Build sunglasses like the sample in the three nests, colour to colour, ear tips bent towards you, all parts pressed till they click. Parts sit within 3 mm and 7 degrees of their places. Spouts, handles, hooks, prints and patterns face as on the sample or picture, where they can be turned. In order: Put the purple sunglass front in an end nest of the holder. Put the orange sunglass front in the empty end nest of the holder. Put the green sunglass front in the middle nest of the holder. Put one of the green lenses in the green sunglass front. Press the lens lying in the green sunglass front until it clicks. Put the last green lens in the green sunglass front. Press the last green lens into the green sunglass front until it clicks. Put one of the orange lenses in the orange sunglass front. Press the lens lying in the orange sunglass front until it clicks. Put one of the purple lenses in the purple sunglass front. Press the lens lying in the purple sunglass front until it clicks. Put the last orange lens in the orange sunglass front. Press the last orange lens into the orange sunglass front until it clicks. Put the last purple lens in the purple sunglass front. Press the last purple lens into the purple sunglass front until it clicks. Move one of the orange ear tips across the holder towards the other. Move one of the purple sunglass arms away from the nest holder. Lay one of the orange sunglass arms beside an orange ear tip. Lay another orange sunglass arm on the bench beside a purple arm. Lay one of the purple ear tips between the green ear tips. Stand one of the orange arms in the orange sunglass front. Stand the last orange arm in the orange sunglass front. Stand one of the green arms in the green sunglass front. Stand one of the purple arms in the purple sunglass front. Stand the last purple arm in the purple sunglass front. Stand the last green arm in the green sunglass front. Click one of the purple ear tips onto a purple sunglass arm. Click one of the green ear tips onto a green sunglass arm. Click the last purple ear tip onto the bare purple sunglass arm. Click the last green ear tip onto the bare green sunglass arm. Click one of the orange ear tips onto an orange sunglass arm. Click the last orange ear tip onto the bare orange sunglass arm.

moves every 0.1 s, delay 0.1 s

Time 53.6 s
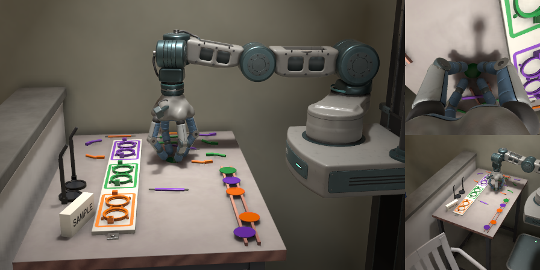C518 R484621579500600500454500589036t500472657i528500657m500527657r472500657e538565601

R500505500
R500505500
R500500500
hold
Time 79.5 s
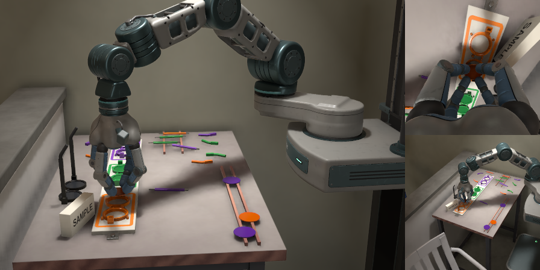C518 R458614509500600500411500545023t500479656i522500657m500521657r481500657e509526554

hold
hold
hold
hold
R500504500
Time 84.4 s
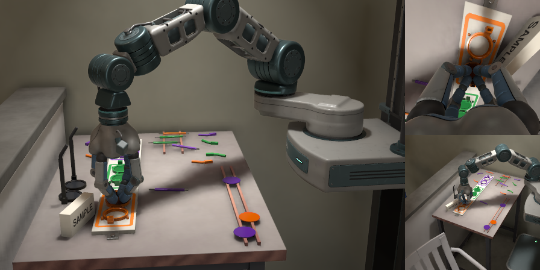C518 R458618508500600500411500545012t500484657i515500657m500516658r485500657e508527553

R500485500
R500487500
hold
R500498500
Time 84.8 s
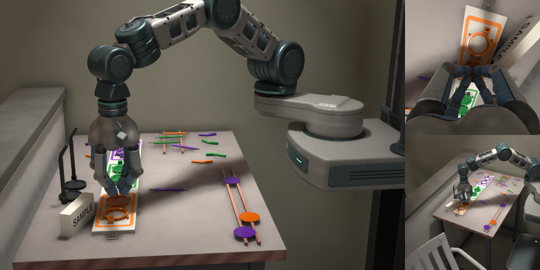C518 R457613508500600500411500545013t500484658i515500657m500516658r485500657e509525554

hold
hold
R509500504500498500500t500488500i512500500m500512500r488500500
R520500510500495500500
R533498517500492500500i511500500r489500500
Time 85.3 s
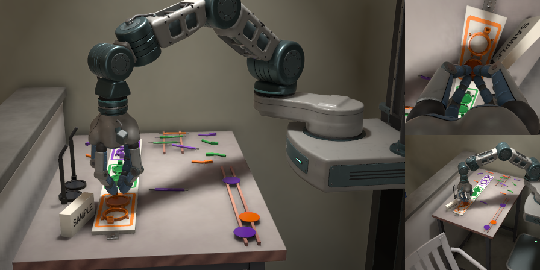C518 R460613509500600500410500544023t500479658i520500657m500521658r480500657e512523556

R542497521500489500500
R549498524500487499500
R553498526500487499500
R554498527500487499500e538480528
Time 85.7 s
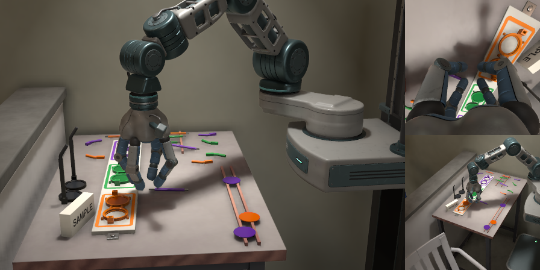C518 R478612518500600500404500529036t500472658i528500657m500528658r472500657e525513566

R554497527501486499500e539483527
R554497527501486499500
R554498526501486499500
R551498525500487499500
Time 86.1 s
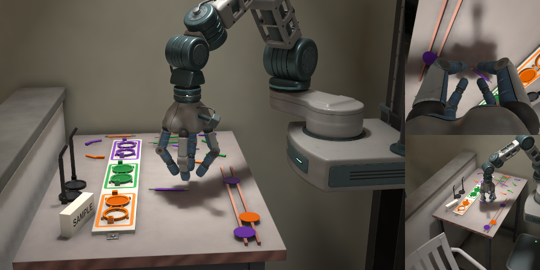C518 R500611529499600500400499509036t500472658i528500657m500528658r472500658e542506577

R546498523500488499500
R535498518500491499500
R523499511501494499500
R512500506501497499500
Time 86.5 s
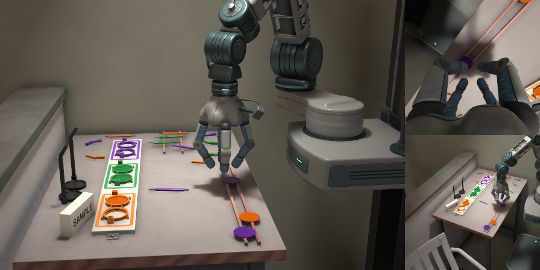C518 R518611538499600499400499494036t500472658i528500657m500528658r472500658e552501585

R506500503
R503500501500499499500
hold
R499500500500500500500
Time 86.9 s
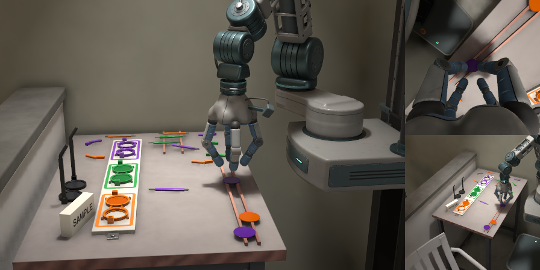C518 R520611539500600500400500491036t500472658i528500657m500528658r472500658e553501585

hold
hold
hold
R500508500
R500517500
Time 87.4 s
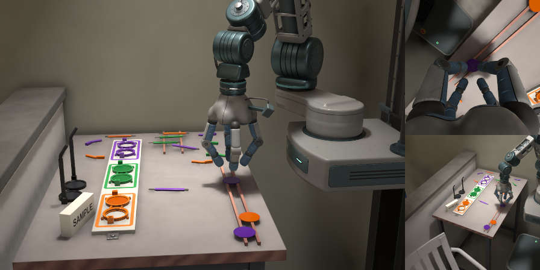C518 R520611539500600500400500491036t500472658i528500657m500528658r472500658e552501585

R499519500
R499516500
R500513500
R501510500
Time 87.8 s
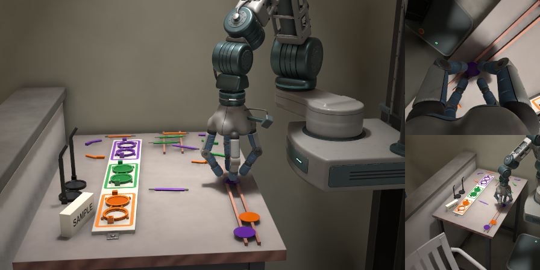C518 R520618539500600500400500491036t500472658i528500657m500528658r472500658e549503581

R500506500
hold
R500500500
hold
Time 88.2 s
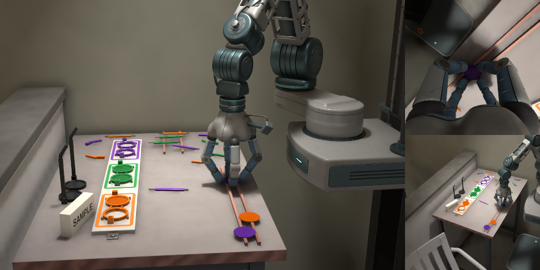C518 R520620539500600500400500491036t500472658i528500657m500528658r472500658e549503580

hold
Rt500505500i490500500m500494500r510500500
R500499500
Rt500505500i499500500r505500500
Rt500502498i496500497m500496497r504500497
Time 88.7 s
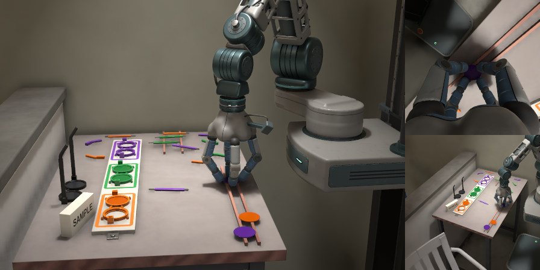C518 R520620539500600500400500491030t500475658i525500659m500525658r475500659e549503580

Rt500504497i492500495m500493496r508500495
hold
Rt500505498i491500497m500492497r508500497
Rt500505499
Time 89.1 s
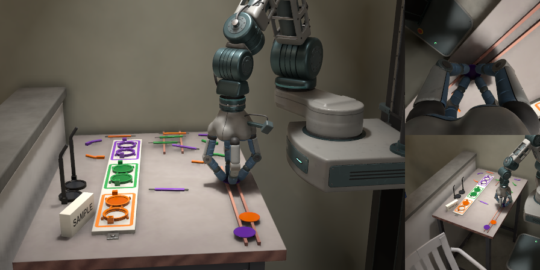C518 R520620539500600500400500491023t500479656i522500657m500521656r479500656e549503580

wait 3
R497492502500499500500
R492485505500498500500
R478486514500495500500
R464493524500492500500
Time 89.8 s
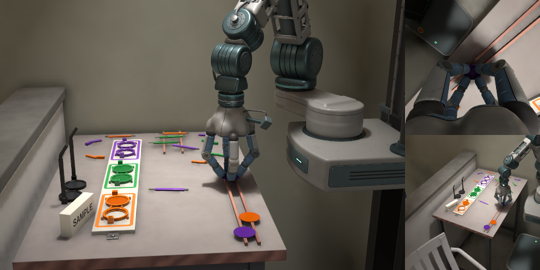C518 R518616541500600500401500489023t500479657i522500657m500521656r479500657e549502584

R453497531500490500500
R449498535500488500500
R447499536501488500500e479509509
R447499536501488500500
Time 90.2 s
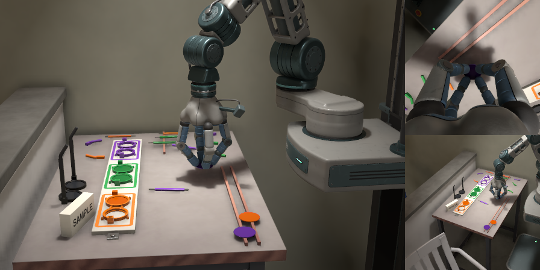C518 R498614554501600500403500474023t500479657i522500657m500521656r479500657e541504588

R447499536500487501500
R446499536500487501500
R446499536500488501500
R447499535500488501500
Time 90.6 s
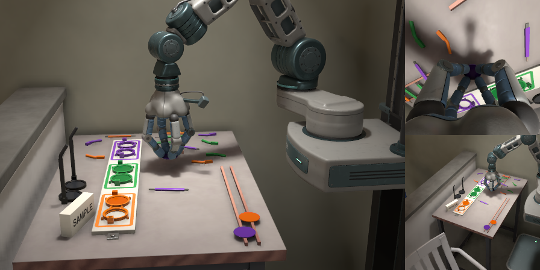C518 R476614569501600500410501457023t500479657i522500657m500521656r479500657e529509592

R449499534501488501500
R454499531501489501500
R465499523500492501500
R477499515500495501500
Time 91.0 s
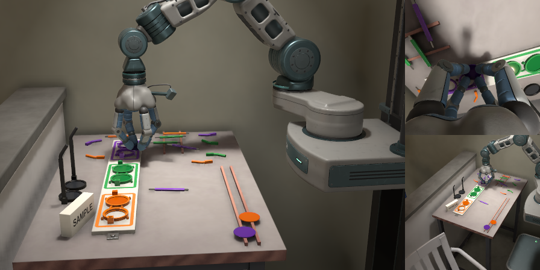C518 R456614583501600500418500443023t500479657i522500657m500521656r479500657e517515595

R488500507501497501500
R494500503
R498500501500499500500
Re501503502
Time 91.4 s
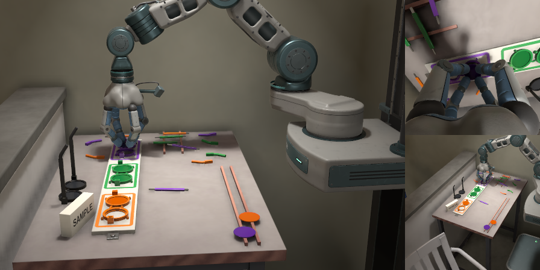C518 R451614586500600500420500440023t500479657i522500657m500521656r479500657e515517596

hold
R500500500
hold
hold
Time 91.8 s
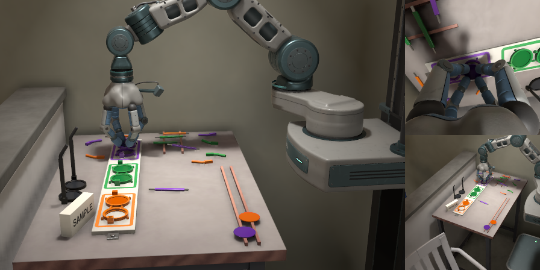C518 R451613586500600500420500440023t500479657i522500657m500521656r479500657e515518596

hold
R500503500
R500508500
R500510499
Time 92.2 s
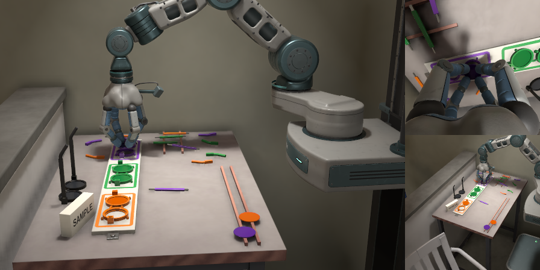C518 R451615586500600500420500440023t500479657i522500657m500521656r479500657e514518596

R500509499
R500505499
R500502500
hold
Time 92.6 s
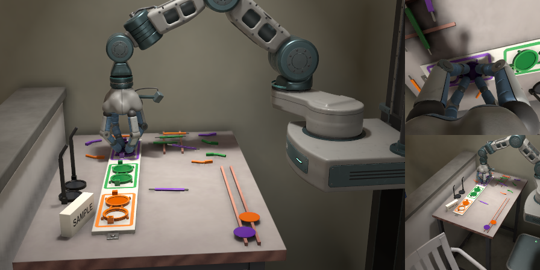C518 R451617585500600500420500440023t500479657i522500657m500521656r479500657e514519596

hold
Rt500504498i493500497m500494497r506500497
Rt500500499i498500499m500499500r502500499
Rt500497501i503500501m500504501r496500501
Rt500495501i505500501m500506501r494500501
Rr494500501
hold
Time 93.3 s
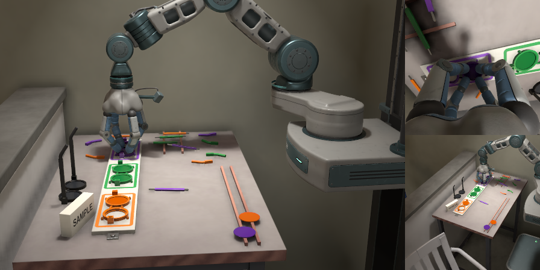C518 R451617585500600500420500440030t500475657i524500657m500524657r476500657e514519596

hold
R500499500
hold
hold
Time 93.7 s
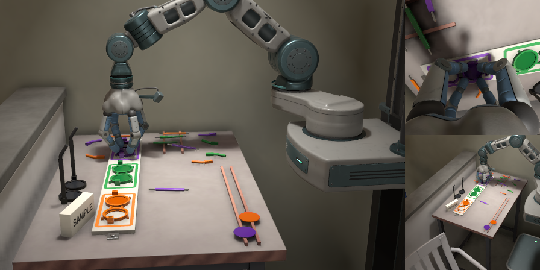C518 R451617585500600500420500440034t500474657i526500658m500527657r473500658e514519596

hold
Rt500511500i489500500m500489500r511500500
Rt500505498i492500497m500493498r508500497
Rt500503500i496500500m500497500r504500500
Rt500504500i496500500m500496500r505500500
Rt500502501m500498501r502500501
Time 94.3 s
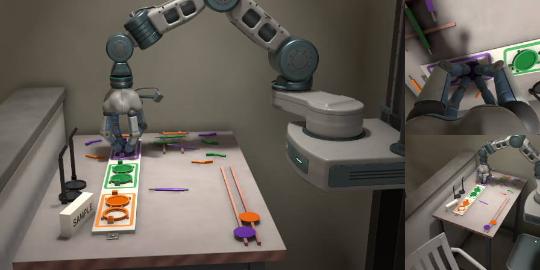C518 R451617585500600500420500440022t500479657i519500657m500520656r480500657e514519596

Rt500504500m500497500r504500500
Rt500503499i494500498m500495498r505500498
Rt500510495i485500492m500485492r515500492
Rt500502499i496500498m500497499r503500499
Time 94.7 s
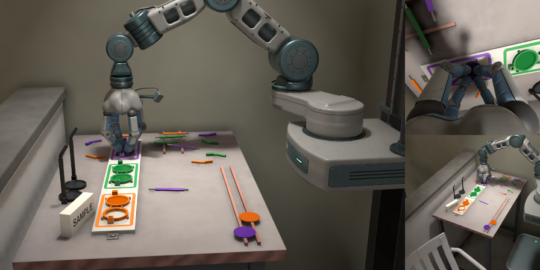C518 R451617585500600500420500440013t500484657i515500657m500516656r485500656e514519596

Rt500505498i492500496m500493497r507500497
Rt500498501i501500501m500502501r498500501
Rt500496502i505500503m500505503r495500503
Rt500499501i501500501m500501501r499500501
Rt500502500i497500499m500497499r503500499
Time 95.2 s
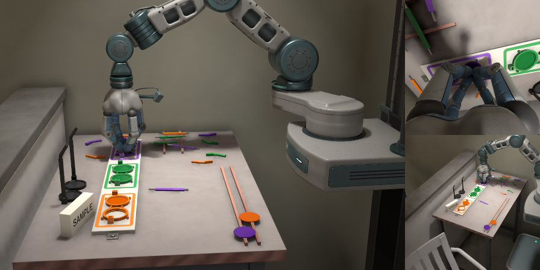C518 R451617585500600500420500440011t500485657i513500656m500515656r486500656e514519596

R500501500t500499501i502500501m500502501r498500501
Rt500499501m500502501
R500502500
R500504500
R500505500
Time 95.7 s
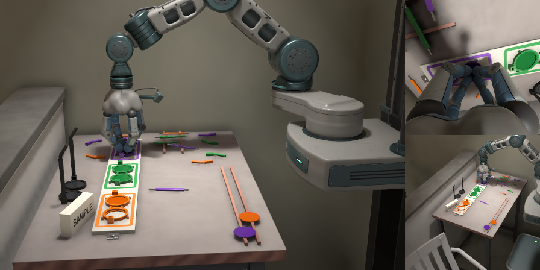C518 R451618585500600500420500440012t500484657i515500657m500516657r485500657e513519596

R500505500i501500500
R500506500
Ri502500500
R500505500i502500501m500500501
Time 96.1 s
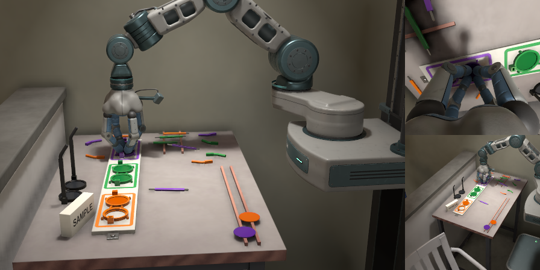C518 R451618585500600500420500440012t500485657i515500657m500516657r485500657e513519595

R500502500r499500501
R500499500t500499501
R500495500r498500501
R500490500r499500500
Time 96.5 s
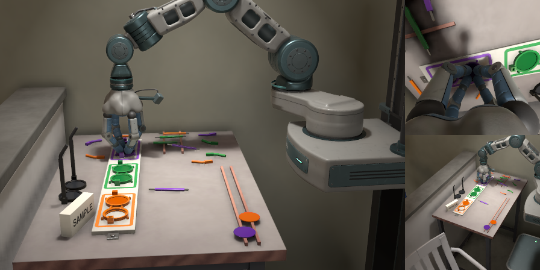C518 R451618585500600500420500440012t500484658i516500658m500516658r484500658e514519595

R500485500i499500500
R500487500
R500493500
hold
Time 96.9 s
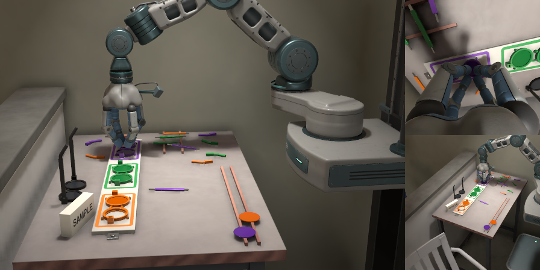C518 R451613585500600500420500440013t500484658i516500658m500516658r484500658e515517596

hold
R505500494t500495500i506500500m500505500r495500500
R512500485t500488500i512500500m500512500r488500500
R521499474i512500500
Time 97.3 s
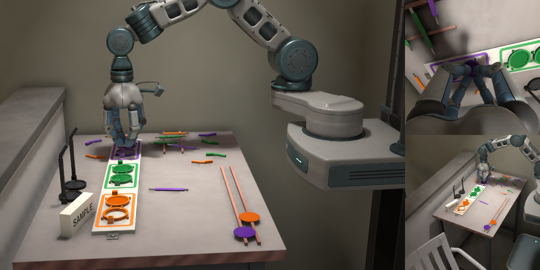C518 R453613583500600500420500440021t500479658i520500658m500520658r480500658e516516595

R528498466500501500500
R534498458e522489486
R538498453e522490484
R540499451e520489482
